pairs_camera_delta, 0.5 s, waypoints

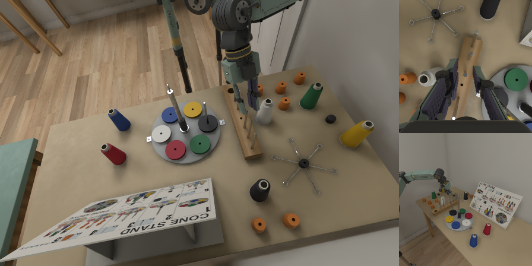R 145 -82 576, 30 76 58, -90 43 -11, 25. Base. Camera 646, -13 -48 -87

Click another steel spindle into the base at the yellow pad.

position x=+8 y=+28 z=+51 rotation rx=+0.0 ry=-0.1 rz=+0.0 | base forward=+0 left=+0 turn_left=+0.0
